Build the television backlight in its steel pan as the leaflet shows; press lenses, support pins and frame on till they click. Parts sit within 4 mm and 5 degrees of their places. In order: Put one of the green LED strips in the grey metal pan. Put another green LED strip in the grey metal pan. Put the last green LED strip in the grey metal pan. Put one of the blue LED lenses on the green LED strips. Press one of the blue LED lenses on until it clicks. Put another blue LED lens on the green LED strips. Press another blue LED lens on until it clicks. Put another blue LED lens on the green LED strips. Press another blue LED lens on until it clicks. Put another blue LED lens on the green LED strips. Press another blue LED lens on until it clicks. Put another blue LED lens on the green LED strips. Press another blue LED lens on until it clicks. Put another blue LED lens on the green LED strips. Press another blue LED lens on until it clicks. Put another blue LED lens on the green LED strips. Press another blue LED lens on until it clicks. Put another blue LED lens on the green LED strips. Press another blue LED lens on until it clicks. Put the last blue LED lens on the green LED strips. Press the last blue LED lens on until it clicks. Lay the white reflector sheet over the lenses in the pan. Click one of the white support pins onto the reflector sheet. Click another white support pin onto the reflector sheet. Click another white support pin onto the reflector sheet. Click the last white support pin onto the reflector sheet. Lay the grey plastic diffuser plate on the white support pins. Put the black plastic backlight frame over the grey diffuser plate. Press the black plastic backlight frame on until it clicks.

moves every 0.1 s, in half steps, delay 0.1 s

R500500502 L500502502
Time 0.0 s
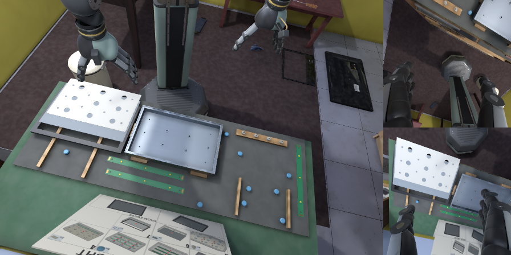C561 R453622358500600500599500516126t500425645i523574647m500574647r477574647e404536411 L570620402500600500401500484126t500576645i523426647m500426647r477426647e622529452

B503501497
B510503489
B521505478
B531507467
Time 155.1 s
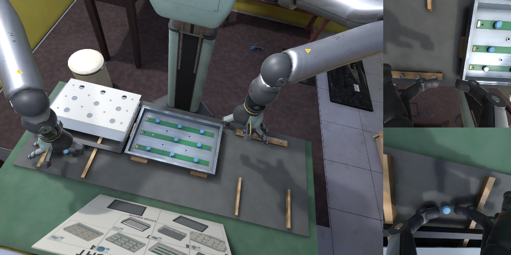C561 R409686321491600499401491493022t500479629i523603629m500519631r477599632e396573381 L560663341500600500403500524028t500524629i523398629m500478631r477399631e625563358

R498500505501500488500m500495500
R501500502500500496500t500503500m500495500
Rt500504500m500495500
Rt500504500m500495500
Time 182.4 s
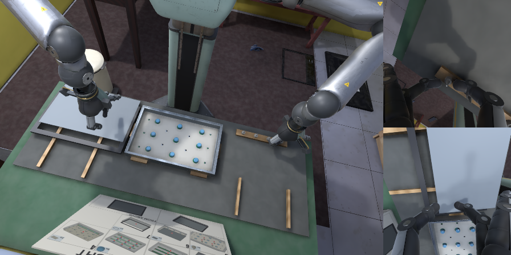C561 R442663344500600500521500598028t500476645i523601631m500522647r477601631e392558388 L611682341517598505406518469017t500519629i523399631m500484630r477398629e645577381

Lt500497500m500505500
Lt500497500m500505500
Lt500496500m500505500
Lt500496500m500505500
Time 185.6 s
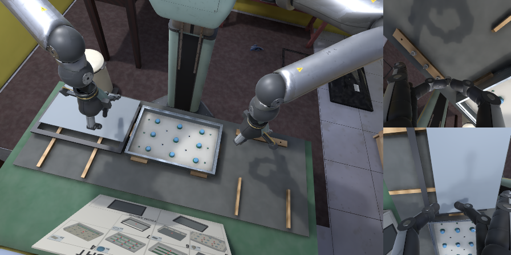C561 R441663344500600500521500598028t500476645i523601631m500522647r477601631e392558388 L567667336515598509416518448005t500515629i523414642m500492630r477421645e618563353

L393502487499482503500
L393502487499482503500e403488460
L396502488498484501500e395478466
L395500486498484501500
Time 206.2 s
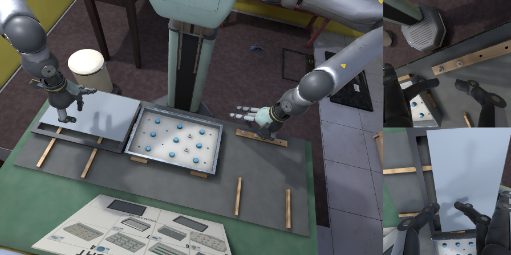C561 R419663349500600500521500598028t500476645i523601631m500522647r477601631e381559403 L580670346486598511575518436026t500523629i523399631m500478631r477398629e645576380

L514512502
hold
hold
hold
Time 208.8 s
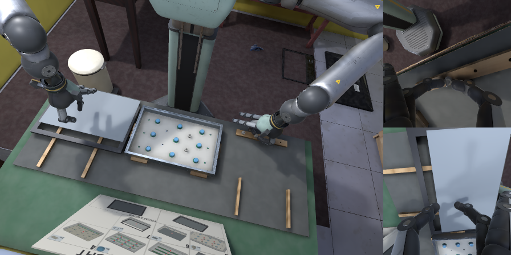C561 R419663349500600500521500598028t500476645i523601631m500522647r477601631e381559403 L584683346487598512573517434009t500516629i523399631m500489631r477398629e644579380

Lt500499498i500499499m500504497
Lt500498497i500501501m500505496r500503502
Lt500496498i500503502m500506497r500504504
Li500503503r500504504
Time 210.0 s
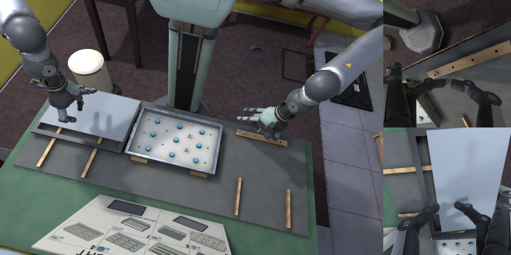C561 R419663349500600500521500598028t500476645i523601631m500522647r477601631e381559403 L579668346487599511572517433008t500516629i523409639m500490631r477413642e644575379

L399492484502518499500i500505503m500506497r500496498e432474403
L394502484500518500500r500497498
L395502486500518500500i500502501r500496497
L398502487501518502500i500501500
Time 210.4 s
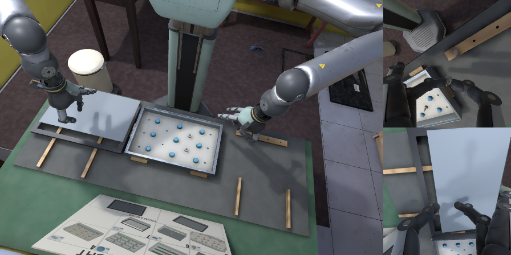C561 R419663348500600500521500598028t500476645i523601631m500522647r477601631e381559403 L557667342490599514562517424008t500516629i523414641m500490631r477410639e628571359

L395502486499516503500i500501500r500499499e411490428
L395502486498516501500i500502501r500501501e402490434
L397500485498518501500r500503502e399490442
L397502485500516500500r500502501
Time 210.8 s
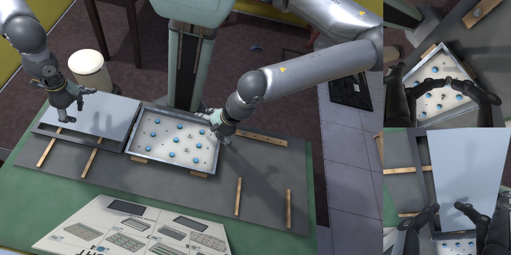C561 R419663349500600500521500598028t500476645i523601631m500522647r477601631e381559403 L537667340491599515553517417008t500516629i523415642m500490631r477409639e612570348

L397502485500516500500r500499499
L399504486499516503500r500500499
L399502486499516503500r500502501
L398502487498518501500
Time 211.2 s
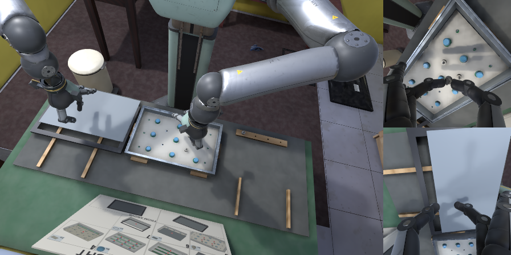C561 R419663349500600500521500598028t500476645i523601631m500522647r477601631e381558403 L514667336493598516542518411008t500516629i523416642m500490631r477411639e590570338

L407504487498518501500r500504502e397496490
L417508487498516501500
L444520492500510500500
L471532498
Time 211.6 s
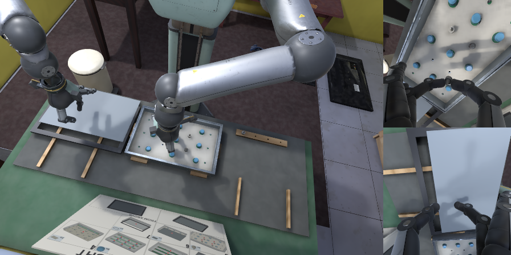C561 R419663349500600500521500598028t500476645i523601631m500522647r477601631e381559403 L493669333495598517530518406008t500516629i523416642m500490631r477415642e564571336

L491526500
hold
R503500501
hold
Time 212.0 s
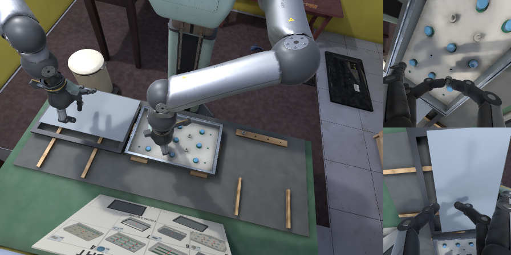C561 R419663348500600500521500598028t500476645i523601631m500522647r477601631e381559403 L492673333495598517530518406008t500516629i523416642m500490631r477416642e562573336

L503502501
L503518503501500502500
L506534504503500503500
L506536504
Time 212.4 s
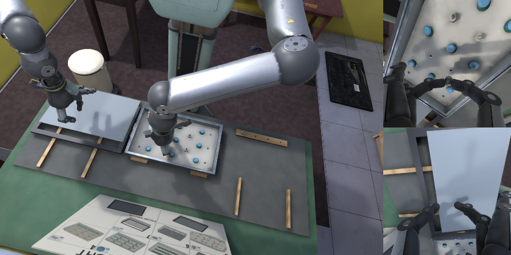C561 R419663349500600500521500598028t500476645i523601631m500522647r477601631e381559403 L492675333494598518530519406008t500516629i523416642m500490631r477415642e562574336

L505528502
L503520503
L502518504
L501516502
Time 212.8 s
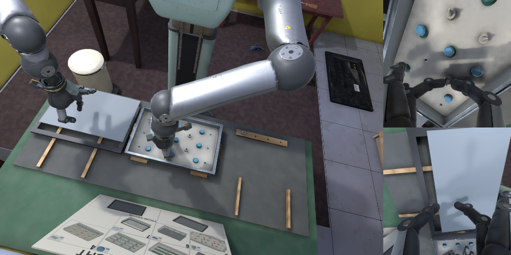C561 R419663349500600500521500598028t500476645i523601631m500522647r477601631e381559403 L492681333494598518530519407008t500516629i523416642m500490631r477415642e562578336

L503520501i500501500m500507496r500501501
L503524503i500503501m500508496r500503502
L505524502t500496499i500504502m500510496r500505503
L505520502t500495498i500504502m500510496r500505502
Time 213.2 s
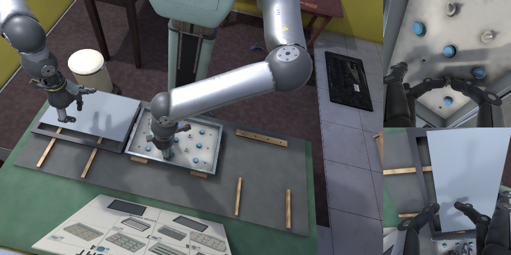C561 R419663349500600500521500598028t500476645i523601631m500522647r477601631e381559403 L492683333494598518530519407009t500516628i523418643m500489629r477417643e562580336

Lt500494497m500511496
Lt500493497i500502501r500502501
Li500502501r500501501
hold
L503510503m500512496
L503504503
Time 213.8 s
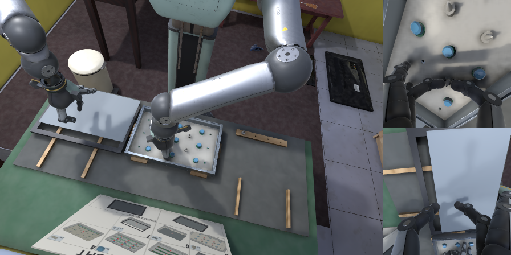C561 R419663349500600500521500598028t500476645i523601631m500522647r477601631e381559403 L492683333494598518530519406009t500515628i523422645m500489629r477422645e562580336

L503500503
L503496503
L505492502
L503490501
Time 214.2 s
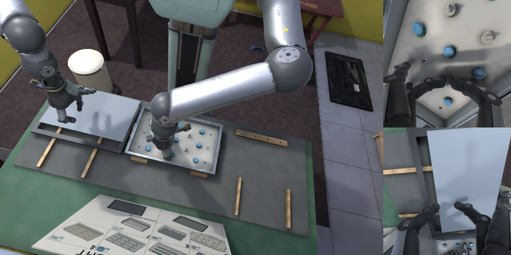C561 R419663348500600500521500598028t500476645i523601631m500522647r477601631e381559403 L492682334494598518530519407008t500516629i523422645m500490631r477422645e562580336

L503492501
Lm500511493
L501500502
L502506504t500493496m500508495
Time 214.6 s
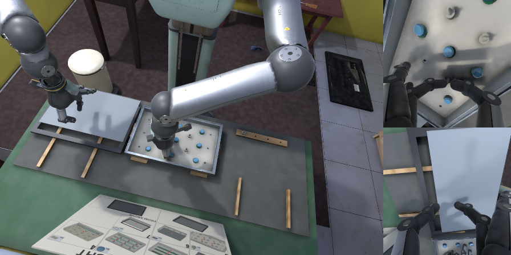C561 R419663348500600500521500598028t500476645i523601631m500522647r477601631e381559403 L492681333494598518530519407004t500515629i523422645m500493630r477422645e562579336

L502510504t500493497m500507496r500501500
L502514504m500508496
L502516504t500493496m500509495
L502518504
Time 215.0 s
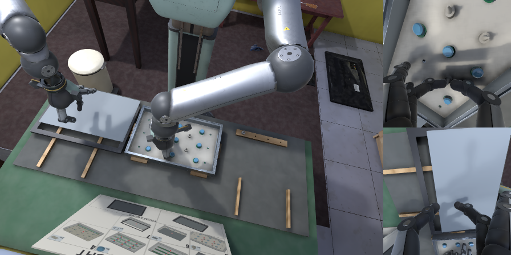C561 R419663349500600500521500598028t500476645i523601631m500522647r477601631e381559403 L492682333494598518530519407005t500515629i523422645m500492630r477423645e562579336

hold
Lt500493497
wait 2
L502508504t500496498m500507497
L501500502t500499500m500502500
L500498500t500501500m500499500
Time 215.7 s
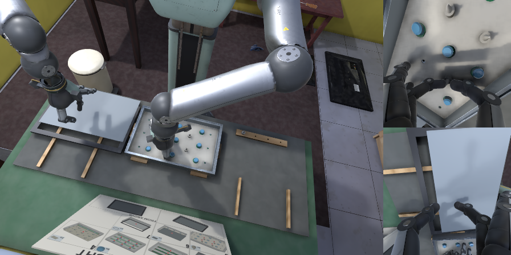C561 R419663349500600500521500598028t500476645i523601631m500522647r477601631e381559403 L492682333494598518530519407005t500514628i523422645m500491629r477423645e562580336

L500498500
L503494501t500502500
L503490503t500502500m500499500
L503480501t500504500i500493497m500494500r500493497e500480500
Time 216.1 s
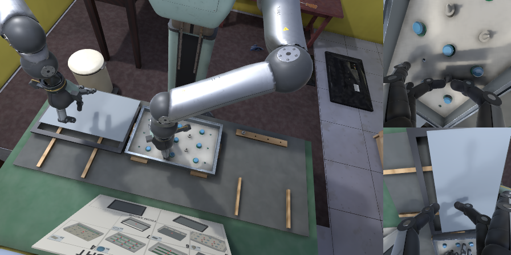C561 R419663348500600500521500598028t500476645i523601631m500522647r477601631e381559403 L492681333494598518530519407007t500515628i523422645m500490629r477423645e562579336

L503470501t500507500i500486492m500490501r500486492
L511458504t500507500i500483490m500490501r500486492
L523452507503502501500i500484489r500487491
L535464509502514499500i500488491r500489492
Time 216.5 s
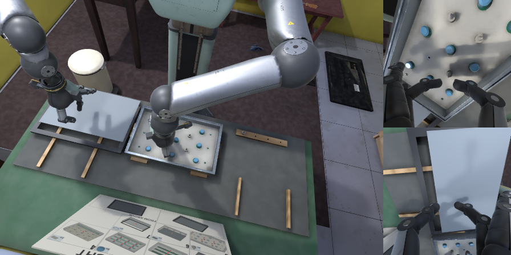C561 R419663348500600500521500598028t500476645i523601631m500522647r477601631e381559403 L493673333494598518530520407023t500522628i523408637m500481630r477410639e566573336

L544484509500528500500r500491494
L559496513500534500500t500500501i500496496m500499500
L574500517500538500500t500500501r500496497
L581502518500540500500r500498498
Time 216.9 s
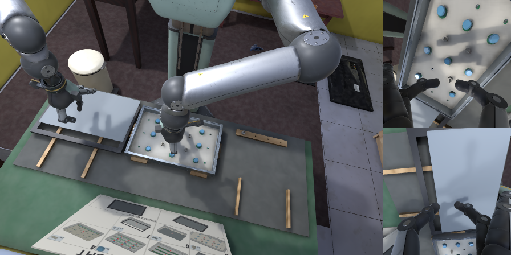C561 R419663348500600500521500598028t500476645i523601631m500522647r477601631e381559403 L502669335497598520513520403027t500523628i523399630m500479630r477400631e571569336

L583502518498540501500i500499499e548474509
L581502518498542501500r500497498e551476510
L579502519500540500500e549484511
L581504518500540500500r500498498e548484514
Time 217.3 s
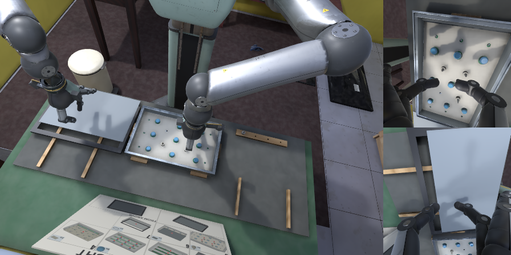C561 R419663348500600500521500598028t500476645i523601631m500522647r477601631e381559403 L520669338502598518482518403027t500523629i523398629m500478631r477400631e583565338

L581502518499540498500
L580502521499540498500
L581502518500540500500
L581502518500540500500
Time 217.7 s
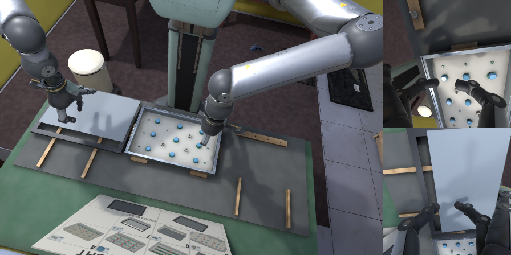C561 R419663348500600500521500598028t500476645i523601631m500522647r477601631e381559403 L538670342508598516454518413027t500523629i523398629m500478631r477397629e595562341

L581502518499540498500
L582502520499540498500
L579502519500540500500e556488532
L579502519500540500500
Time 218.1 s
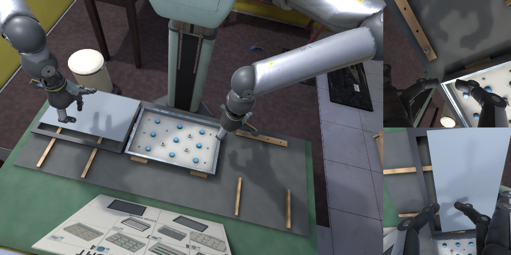C561 R419663348500600500521500598028t500476645i523601631m500522647r477601631e381559403 L558670346513598512427518434027t500523629i523398629m500478631r477397629e611559349

L574504517500538500500
L552510514500526500500
L528516509499514498500e520516511
L511512504
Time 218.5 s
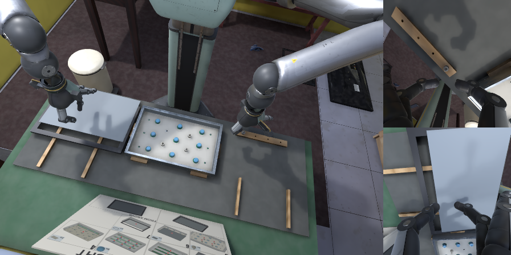C561 R419663349500600500521500598028t500476645i523601631m500522647r477601631e381559403 L571671349514599509413517453027t500523629i523398629m500478631r477397629e621561355

hold
hold
hold
L504522505
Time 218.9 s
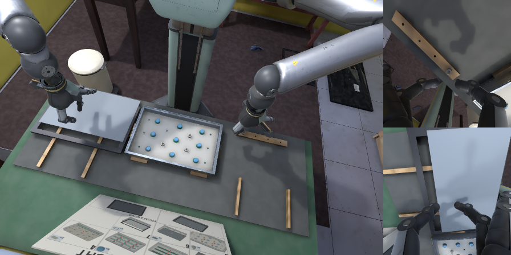C561 R419663348500600500521500598028t500476645i523601631m500522647r477601631e381559403 L572672349515598508413517454027t500523629i523398629m500478631r477397629e621562355

L505542506e504530494
L504548505e504542494
L503544503e499536494
L502534504e498530496
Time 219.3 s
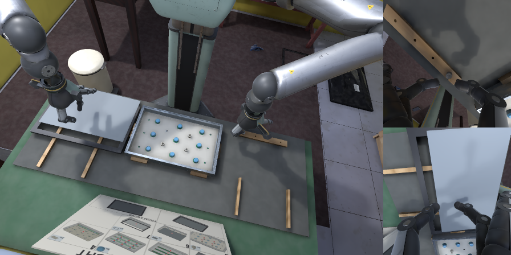C561 R419663348500600500521500598028t500476645i523601631m500522647r477601631e381558403 L573680349515598508413518454027t500523629i523398629m500478631r477397629e621569353

L499524503e499524498
L501514502e499510498
Le499502498
hold
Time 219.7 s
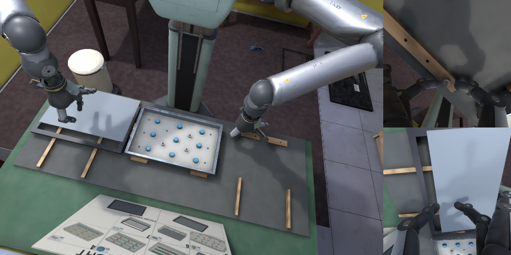C561 R419663349500600500521500598028t500476645i523601631m500522647r477601631e381559403 L572684349515599508413517454025t500522627i523398629m500478631r477397629e621572353

Lt500502503
Lt500501503m500502500
L504502505t500498502m500505500
L504496505t500497502
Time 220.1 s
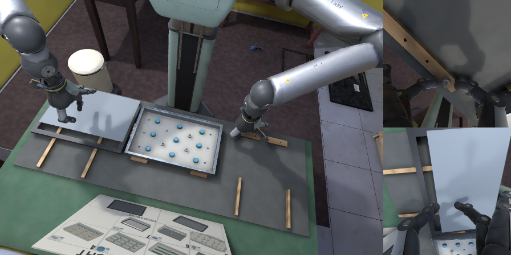C561 R419663348500600500521500598028t500476645i523601631m500522647r477601631e381558402 L572684349515599508413516454024t500521627i523398629m500479630r477397629e621572353

Lm500505500
Lt500496500m500505500
L501500502m500505500
Lt500497500m500505500
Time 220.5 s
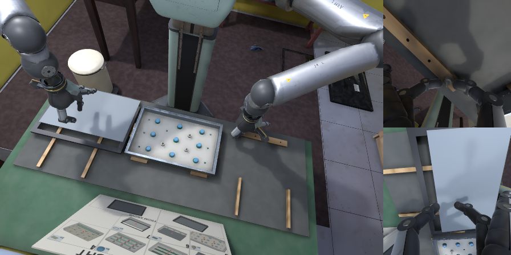C561 R419663348500600500521500598028t500476645i523601631m500522647r477601631e381558402 L573683350515599508413517454015t500518629i523398629m500485631r477397629e621572354

Lt500497500m500505500
Lt500496500m500505500
Lt500496500m500502500
Lt500499499i500500501m500503498
Lt500498497i500502502m500506496r500504503
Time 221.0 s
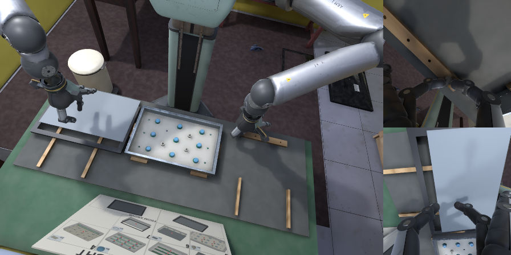C561 R419663348500600500521500598028t500476645i523601631m500522647r477601631e381558403 L573683350515598508413517454008t500515630i523398629m500489631r477397629e621572354

Li500504504r500506505
Lt500496498i500506505m500506497r500506505
Li500506505m500507497r500506504
L499498503t500495498i500506505m500508497r500506505
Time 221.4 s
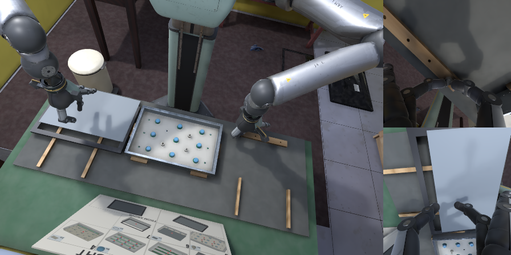C561 R419663348500600500521500598028t500476645i523601631m500522647r477601631e381558403 L573683350515598508413517454008t500516629i523402633m500490630r477403634e621572354

L499484503i500506505m500508496r500507505
L501464502t500494497i500506504m500509495r500507504
L496440502t500493496i500503502m500510494r500506504
L486430502500502500500i500502501m500511494r500507504
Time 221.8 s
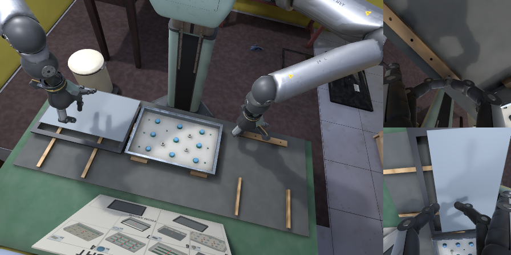C561 R419663348500600500521500598028t500476645i523601631m500522647r477601631e381558403 L573679350515599508413517454008t500516629i523408638m500490631r477410639e622570355

L459446501500512500500i500504503r500507504
L431470498500520500500e435470459
L411490496500524500500i500504503r500505502e407478445
L400498497500526500500i500500499r500504502e394486445
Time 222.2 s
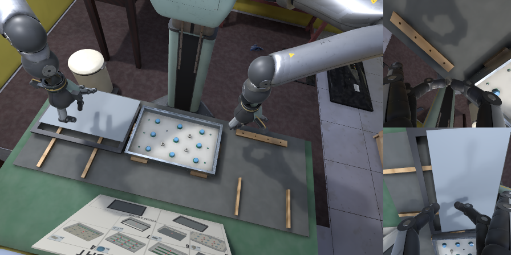C561 R419663349500600500521500598028t500476645i523601631m500522647r477601631e381559403 L562667349516599506409517463007t500516629i523412641m500490631r477418643e611562348

L399502500500526500500e388480452
L399502500500526500500e382472461
L399502500500528500500e384480471
L399502500501528502500e392494480
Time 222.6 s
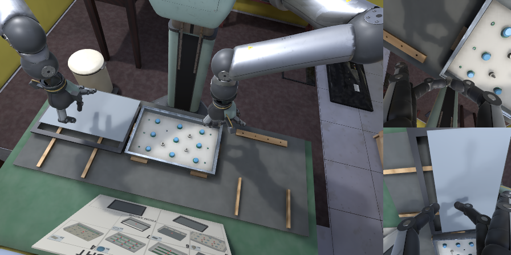C561 R419663348500600500521500598028t500476645i523601631m500522647r477601631e381559403 L542667349517598503404518479007t500516629i523416643m500490631r477421645e592558341

L398502498501526502500e398500487
L400502497498526501500e398502493
L403504500498526501500e402502501
L403504500501526502500
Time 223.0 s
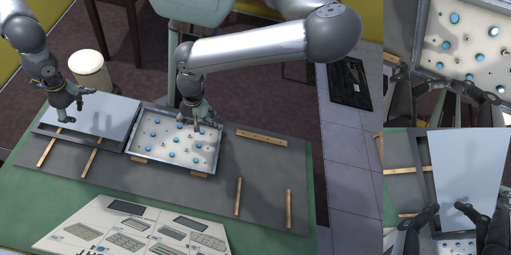C561 R419663348500600500521500598028t500476645i523601631m500522647r477601631e381559403 L519667348518598500402518500007t500516629i523416643m500490631r477422645e568558338

L411504498501526502500
L428508500498524501500
L452522500498514501500
L476534500
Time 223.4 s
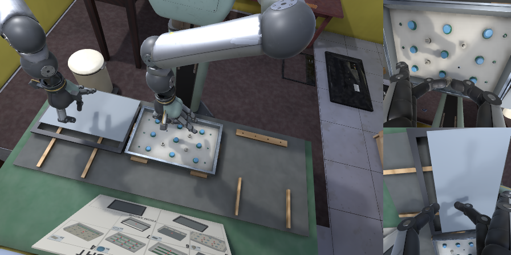C561 R419663349500600500521500598028t500476645i523601631m500522647r477601631e381559403 L500668348518598497403518519007t500516629i523416643m500490631r477422645e549559340

L493524499
hold
hold
L502502504
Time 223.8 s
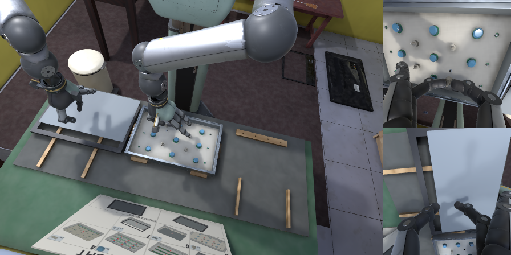C561 R419663348500600500521500598028t500476645i523601631m500522647r477601631e381559403 L496672348517598496404518520007t500516629i523416643m500490631r477422645e545562340

hold
hold
hold
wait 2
L505520502
